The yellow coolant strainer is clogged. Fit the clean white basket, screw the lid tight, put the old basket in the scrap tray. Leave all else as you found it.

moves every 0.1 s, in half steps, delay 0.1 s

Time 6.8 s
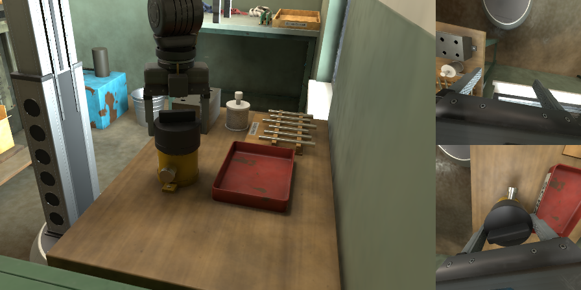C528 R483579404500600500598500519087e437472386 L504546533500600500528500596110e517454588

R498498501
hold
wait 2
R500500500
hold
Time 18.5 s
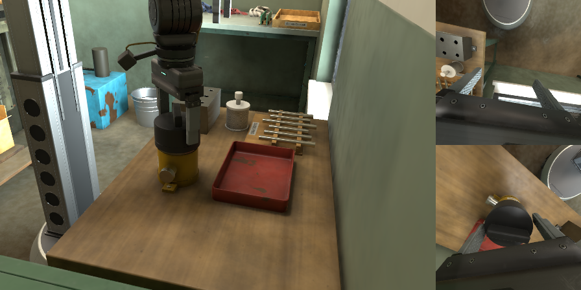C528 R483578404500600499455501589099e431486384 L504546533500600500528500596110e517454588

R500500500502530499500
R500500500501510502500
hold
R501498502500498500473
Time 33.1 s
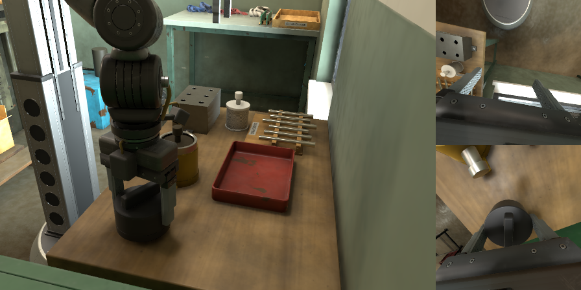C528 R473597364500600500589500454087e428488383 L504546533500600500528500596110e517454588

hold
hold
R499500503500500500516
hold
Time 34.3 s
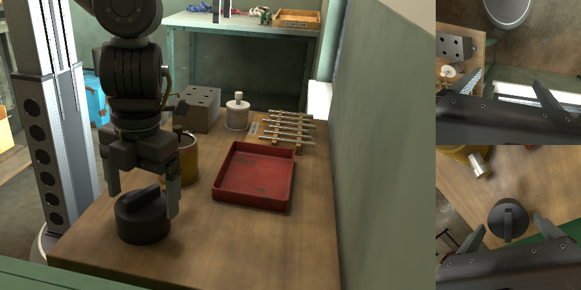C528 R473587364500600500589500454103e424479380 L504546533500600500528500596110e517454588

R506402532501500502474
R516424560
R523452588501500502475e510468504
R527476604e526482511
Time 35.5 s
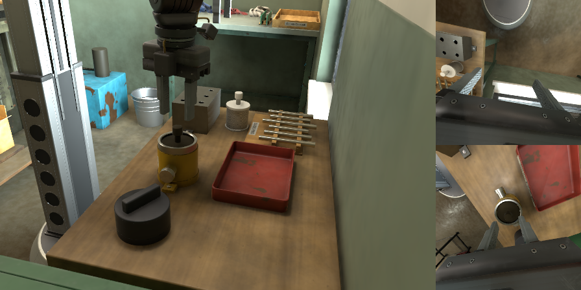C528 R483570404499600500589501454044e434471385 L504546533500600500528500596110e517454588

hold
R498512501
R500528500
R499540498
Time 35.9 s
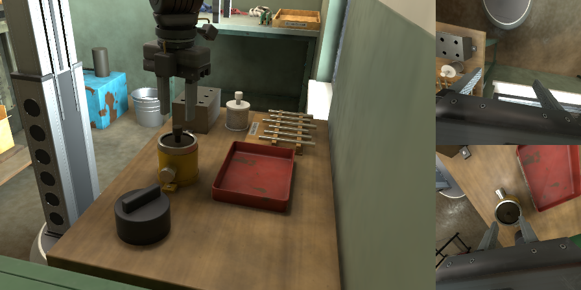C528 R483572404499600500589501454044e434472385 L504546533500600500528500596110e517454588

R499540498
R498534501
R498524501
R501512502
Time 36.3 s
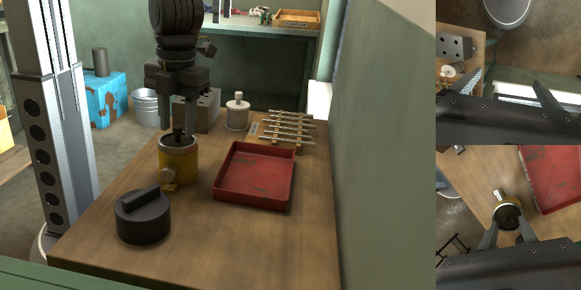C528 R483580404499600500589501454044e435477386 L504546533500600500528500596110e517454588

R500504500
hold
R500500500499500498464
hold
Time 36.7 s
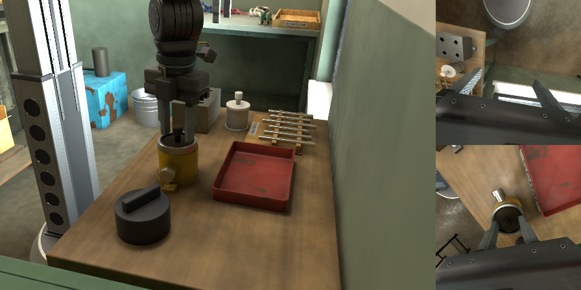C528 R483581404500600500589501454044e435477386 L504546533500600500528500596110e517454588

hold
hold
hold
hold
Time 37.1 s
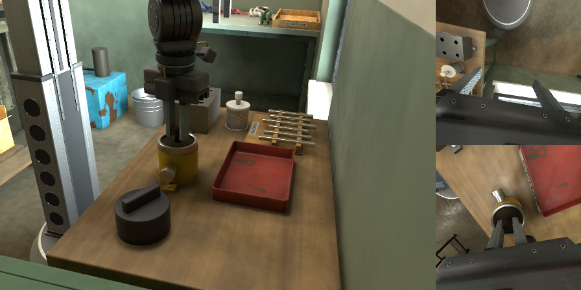C528 R483581404500600500589500454019e435477385 L504546533500600500528500596110e517454588

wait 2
R500488500
R500474500
R500456500
R498440501
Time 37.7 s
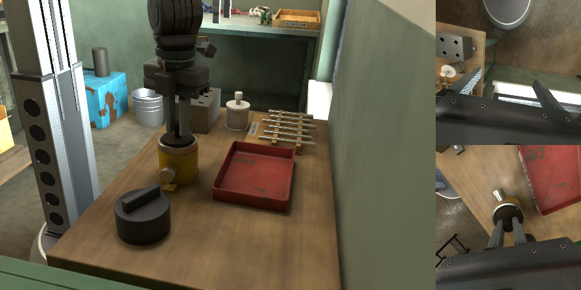C528 R483576404500600500589500454019e434474385 L504546533500600500528500596110e517454588

R498422501
R505416502e496448501
R538426502
R574446501
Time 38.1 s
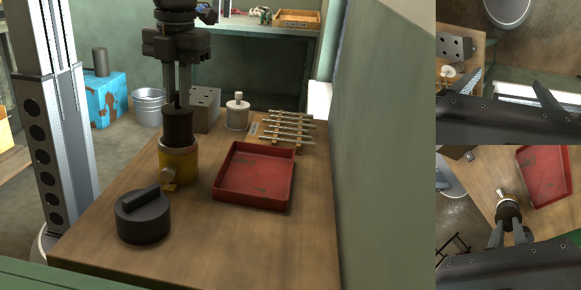C528 R485560404501600500589500454019e434465385 L504546533500600500528500596110e517454588

R600470503
R611492503
R611510503
R604524501
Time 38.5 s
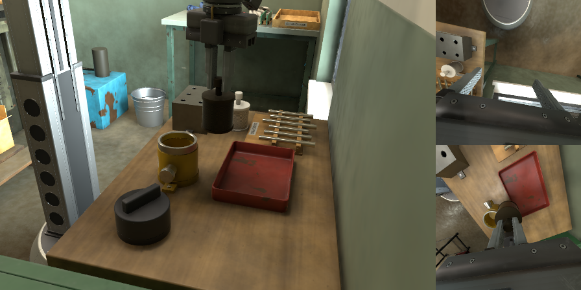C528 R508557404499600501589501454019e451464397 L504546533500600500527500596110e517454588

R581550502
R552572501
R525570498
R507554497
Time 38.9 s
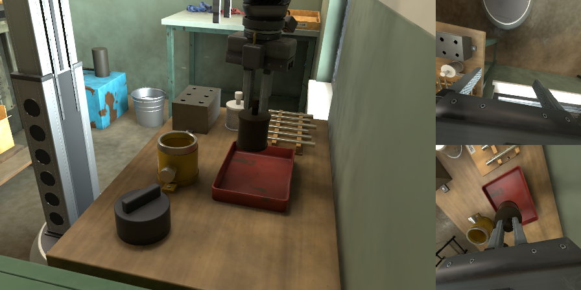C528 R520569404500600500589501454019e464475410 L504546533500600500528500596110e517454588

R499528498
hold
hold
hold
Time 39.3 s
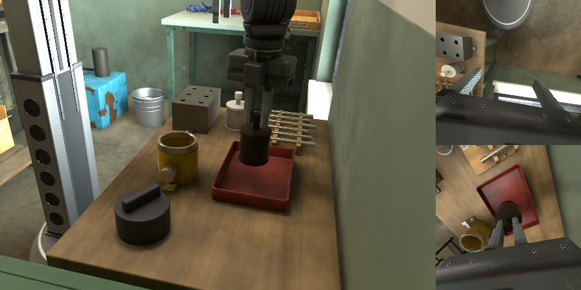C528 R520573404500600500589500454019e464477411 L504546533500600500528500596110e517454588

R500514500
R499528498
R498540501
R500542500
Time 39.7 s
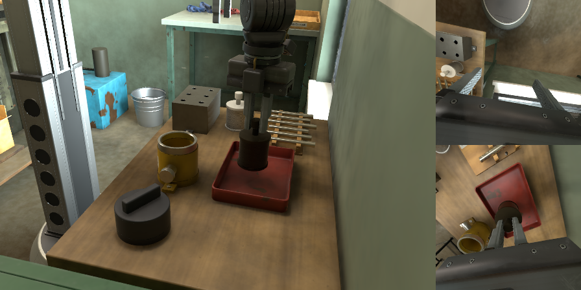C528 R520578404500600500589500454019e465481412 L504546533500600500528500596110e517454588

R498534501
R500522500
hold
R500502500
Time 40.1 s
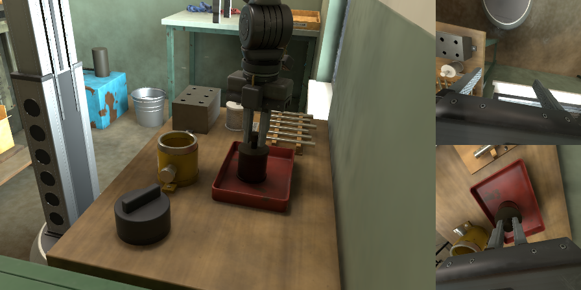C528 R520583404500600500589500454019e466485414 L504546533500600500528500596110e517454588

hold
hold
R500500500500500500525
hold
hold
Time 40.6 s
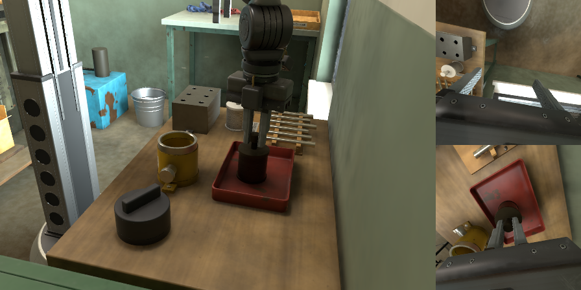C528 R520583404500600500589500454033e466485414 L504546533500600500528500596110e517454588

hold
hold
hold
R500490500
R500474500
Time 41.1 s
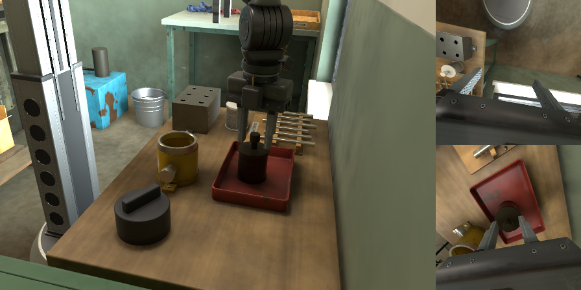C528 R520583404500600500589500454044e465485413 L504546533500600500528500596110e517454588

R499454509
R495438526
R495442552
R492462583
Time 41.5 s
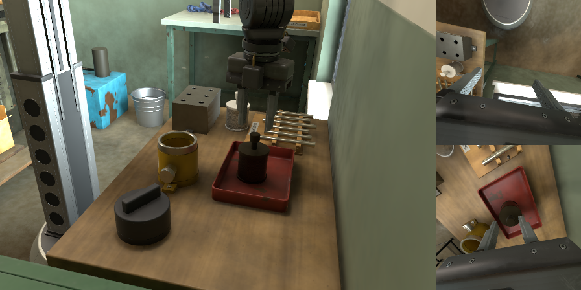C528 R520572409501600500589499454044e464476410 L504546533500600500528500596110e517454588

R490486599
R491496605
R491500605501500502500
R491502607
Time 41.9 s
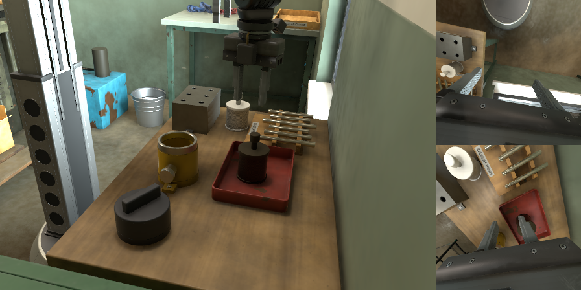C528 R518570431500600500589500454044e466474413 L504546533500600500527500596110e517454588

R491500605
R489500606
R492502603
R492506598
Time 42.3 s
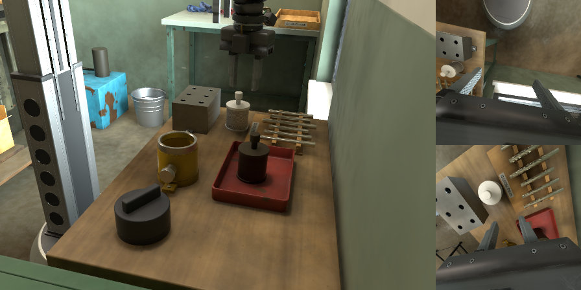C528 R517570453500600500589500454044e471476421 L504546533500600500528500596110e517454588

R493512578
R494518550
R497516525
R499508509
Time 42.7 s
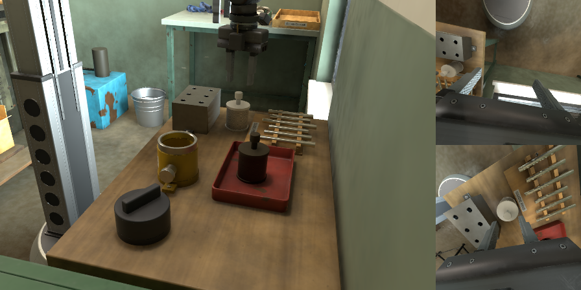C528 R516573465500600500589500454044e475479428 L504546534500600500528500596110e517454588

hold
hold
hold
R499514498
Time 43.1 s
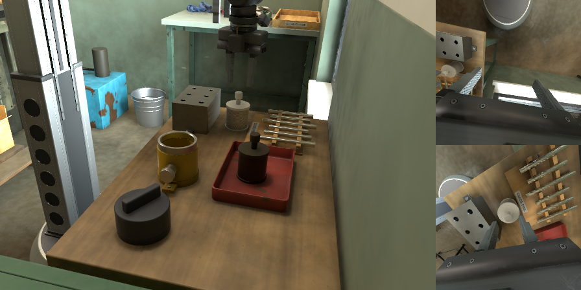C528 R516573466500600500589500454044e475479429 L504546533500600500528500596110e517454588

R499528498
R497540499
R499542498
R500536500
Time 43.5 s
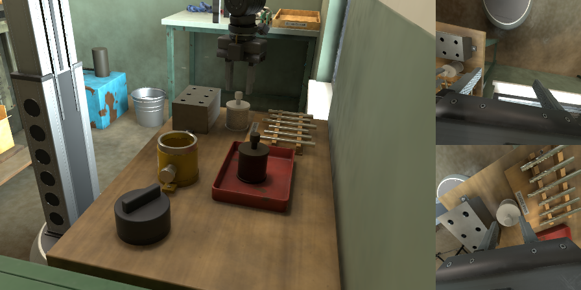C528 R515581465500600500589501454044e475484430 L504546533500600500528500596110e517454588

R500524500
hold
R500504500
hold
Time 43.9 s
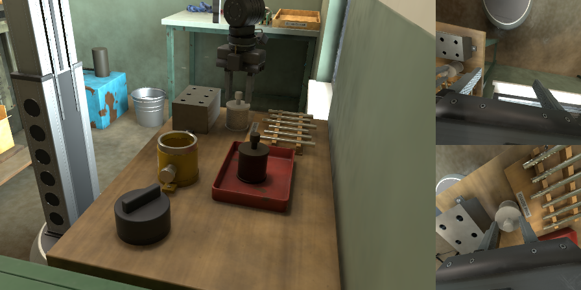C528 R516584465500600500589500454044e475486430 L504546533500600500528500596110e517454588

R500500500500500500464
hold
hold
hold
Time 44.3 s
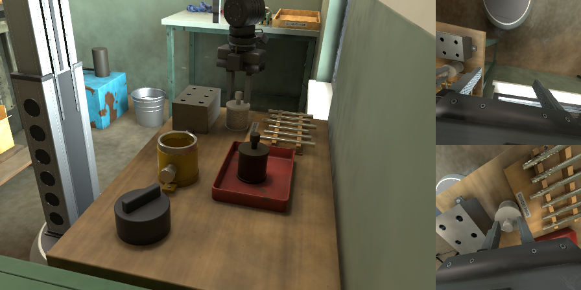C528 R516584465500600500589500454021e475486430 L504546533500600500528500596110e517454588

hold
hold
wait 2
R500482500
R500462500
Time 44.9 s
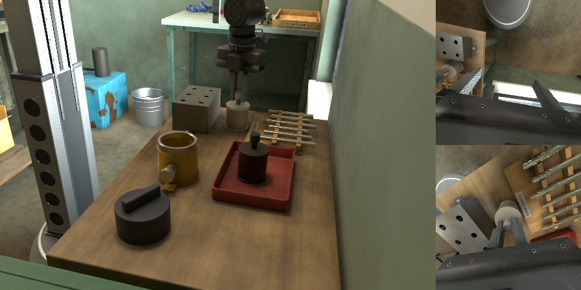C528 R516583465500600500589500454018e475485430 L504546533500600500528500596110e517454588

R500436500e500448489
R497416499e501438487
R495402493e495424483 Le500502500
R488404481e487416479
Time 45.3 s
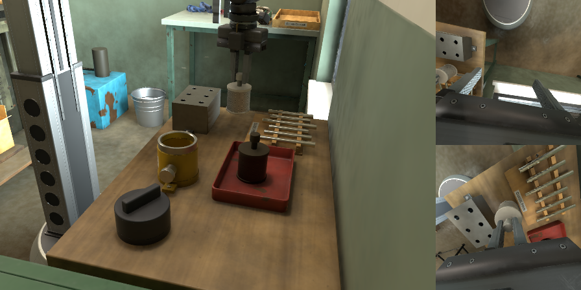C528 R515567465500600500589500455018e474473427 L504546533500600500528500596110e517454588

R475426454
R462454427
R454478408
R451494405
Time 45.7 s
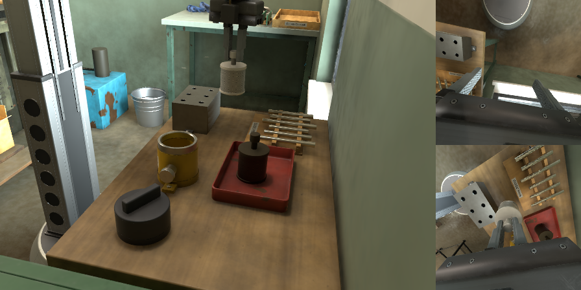C528 R508555451500600500589500454018e466463414 L504546534500600500527500596110e517454588

R451500405
R452500407
R452498407
R452498407
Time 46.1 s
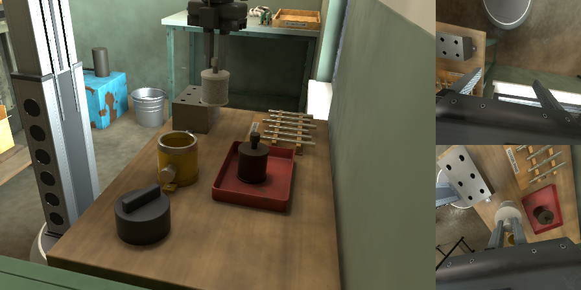C528 R498555431500600500589500455018e452463398 L504546533500600500528500596110e517454588

R452500407e432496443
R449502406e432496450
R454506413e438498458
R459510420
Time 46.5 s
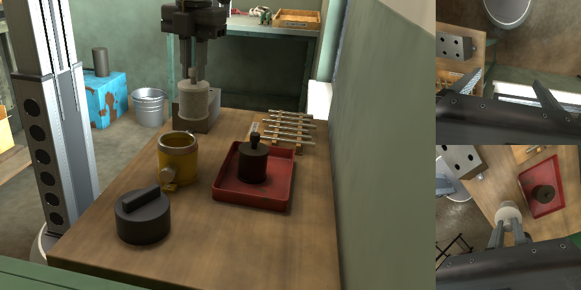C528 R487556412500600501589500455018e437462387 L504546533500600500528500596110e517454588

R471518445
R484524470
R493516488
hold
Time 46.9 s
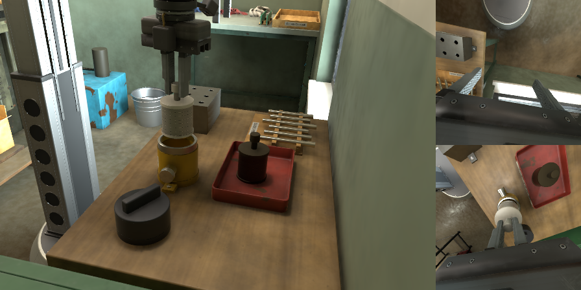C528 R483560403500600500589501455018e432464384 L504546533500600500528500596110e517454588

hold
hold
hold
hold
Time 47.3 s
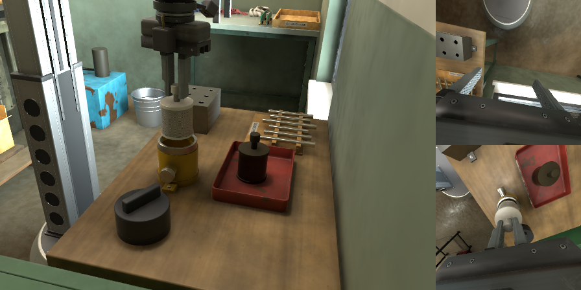C528 R483560404500600500589500454018e432464384 L504546533500600500528500596110e517454588

R501510502
R501522502
R501530502
R500534500
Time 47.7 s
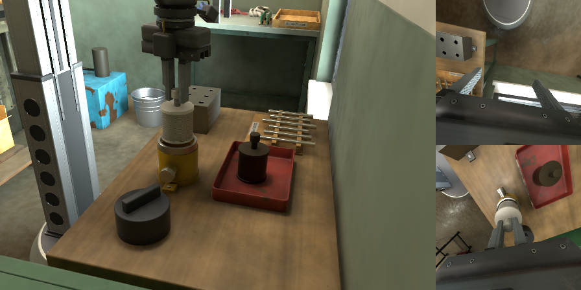C528 R483564404500600500589501454018e433467384 L504546533500600500528500596110e517454588

R500544500
R498556501
R498558501
R500552500
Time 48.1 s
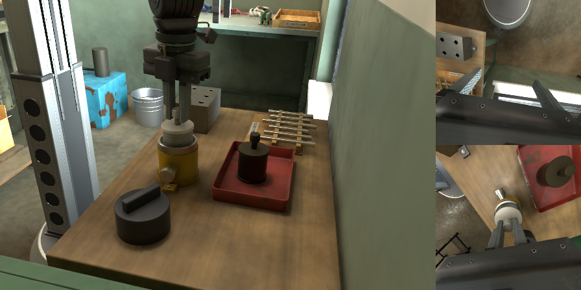C528 R483575404499600500589501454018e435473385 L504546533500600500528500596110e517454588

R500538500
R500524500
R498512501
hold
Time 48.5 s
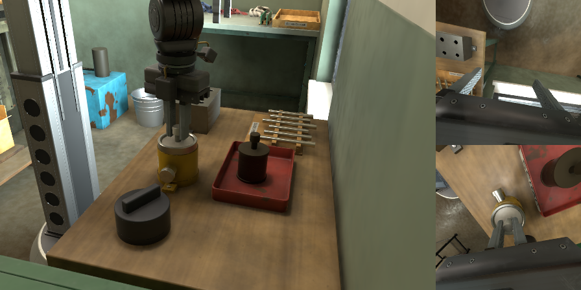C528 R483581404500600500589500455018e436477386 L504546533500600500528500596110e517454588

hold
hold
R500500500500500500526
hold
hold
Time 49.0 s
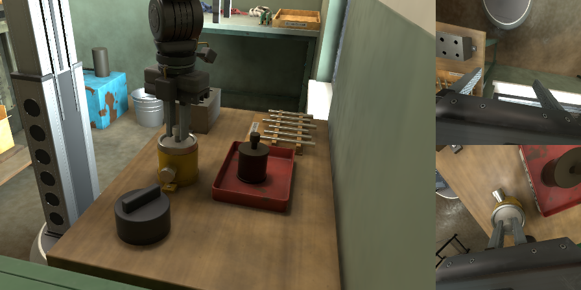C528 R483581404500600500589500455028e436477386 L504546533500600500528500596110e517454588

R500500500
R500498500
R500484500
R499466498500500500515
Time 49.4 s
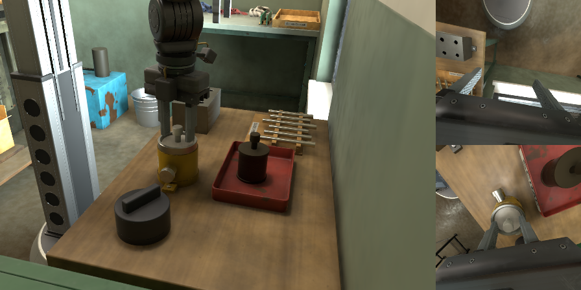C528 R483581404500600500589500455044e435476386 L504546533500600500528500596110e517454588

R496448484
R491442467500500500529
R483458438
R478480414500500500521e460482482
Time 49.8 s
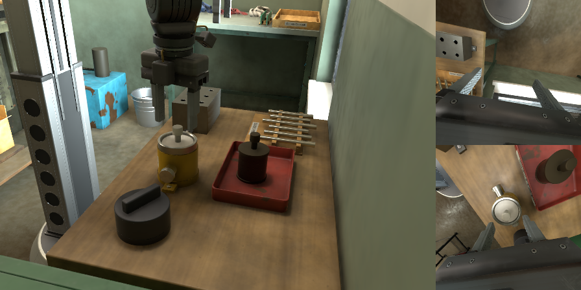C528 R482570399500600500589500455073e430470383 L504546533500600500528500596110e517454588

R476496402
R477500401500500500515
R476502402
R477508406498500501508
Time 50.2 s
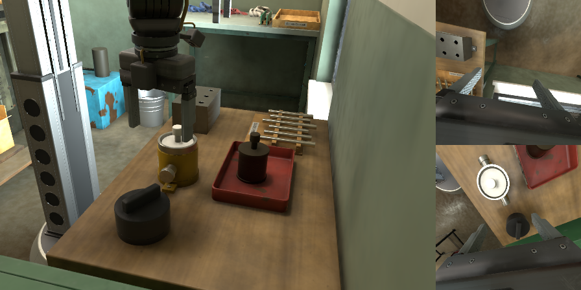C528 R476569378500600501589500455102e422470379 L504546533500600500528500596110e517454588

R481530426
R489552451
R494554474500500500500
R499540492
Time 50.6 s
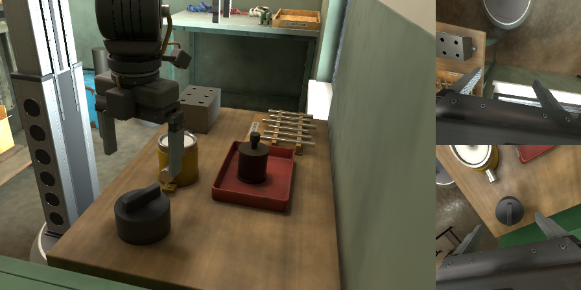C528 R473577365499600500589501455110e423475380 L504546533500600500528500596110e517454588

R498520501
hold
hold
hold
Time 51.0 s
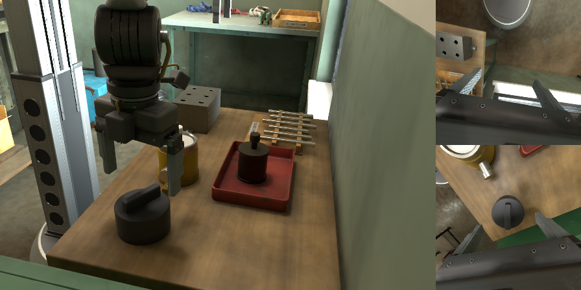C528 R473580364500600500589500455110e424477380 L504546533500600500528500596110e517454588

R500512500
R500528500
R498546501
R498556501
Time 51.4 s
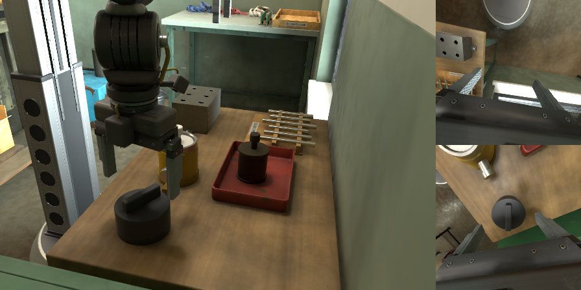C528 R472584364500600500589500455110e425480381 L504546533500600500528500596110e517454588

R498554501
R500544500
R500534500
R500522500
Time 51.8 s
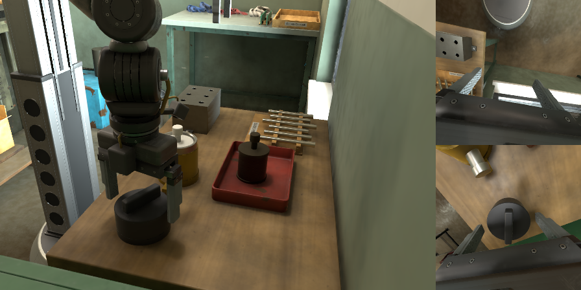C528 R472595364499600500589501455110e428487383 L504546533500600500528500596110e517454588

R500512500
hold
hold
R499500503500500500462
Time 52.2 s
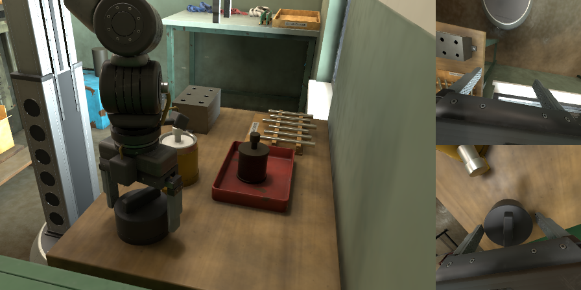C528 R472597364500600500589500455110e428488383 L504546533500600500528500596110e517454588

hold
hold
hold
hold
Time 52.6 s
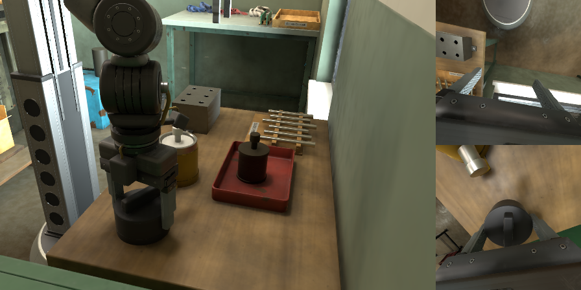C528 R472597364500600500589500455087e428488383 L504546533500600500528500596110e517454588

hold
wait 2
R500480500
R500458500
R500430500
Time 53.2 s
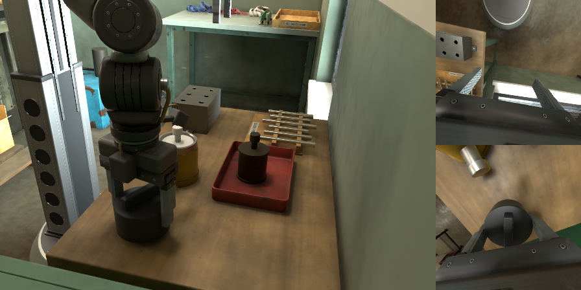C528 R472594364500600500589500455087e427485382 L504546533500600500528500596110e517454588

R498408501500498500500
R501394504500492500500
R503394514500484500500e479432491 Le501500502
R510410541501476502500
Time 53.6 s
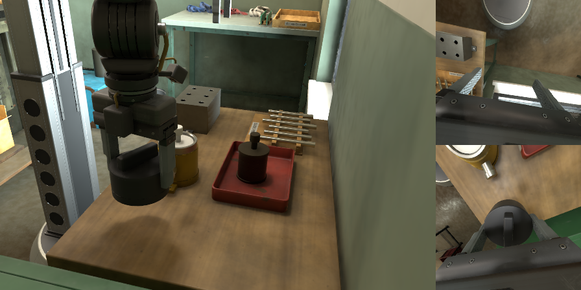C528 R472573365500600500592500460087e421472379 L504546533500600500528500596110e517454588

R518432571501472502500
R525462594501470502500
R527486604500470500500
R528498607500470500500
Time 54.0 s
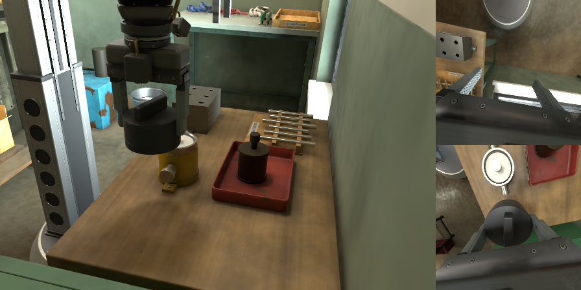C528 R477564383500600500598500480087e423466380 L504546533500600500527500596110e517454588

R526504608500470500500
R524518592502474499500
R518534571502480499500
R509542539501488502500
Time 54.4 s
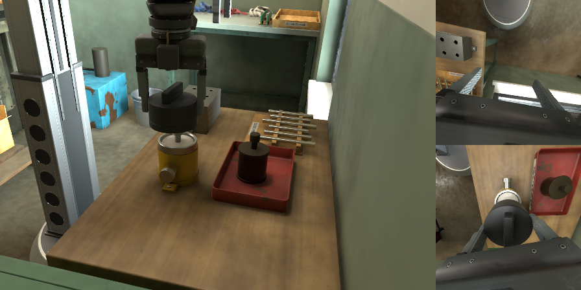C528 R482568402500600500600500499087e433467384 L504546534500600500528500596110e517454588

R503536514e518514508
R500520500e504504500
hold
R498500501
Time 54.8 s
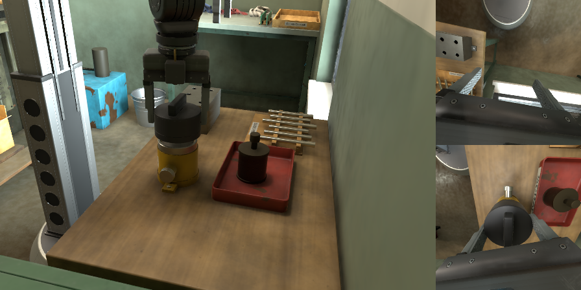C528 R483573403499600500600501501087e436470386 L504546533500600500528500596110e517454588

hold
hold
hold
R500506500
